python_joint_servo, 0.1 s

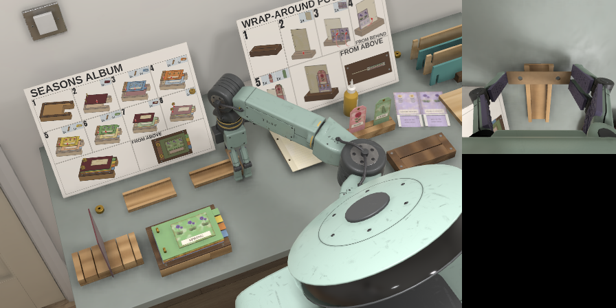R joints 43 91 -85 78 -90 95 127, 829 -46 27, 0 0 -100, -100 5 0, 100. Torso joints 619. Base. Camera -224 288 1337, 62 -19 -76, -39 -92 -9
arm.servo_j([0.753, 1.581, -1.488, 1.355, -1.578, 1.652, 2.223])
arm.gripper.move(0.100)
torso.move(0.619)
base.move(0.000, 0.000, 0.000)

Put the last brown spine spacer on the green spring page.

arm.servo_j([0.750, 1.618, -1.460, 1.400, -1.543, 1.688, 2.276])
arm.gripper.move(0.090)
